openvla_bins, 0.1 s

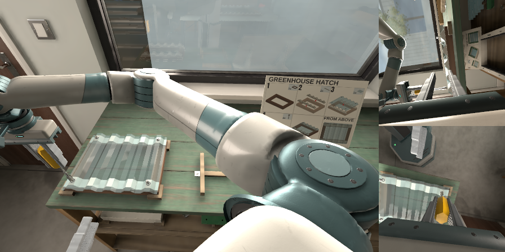R -423 118 559, -1 72 69, -100 2 -3, 28. L -295 293 520, 4 -70 71, 0 71 70, 40. Base. Head -45 44. Camera 640, 0 -72 -70

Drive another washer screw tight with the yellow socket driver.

128 126 126 128 121 121 0 128 128 128 128 128 128 80 128 128 128 128 128
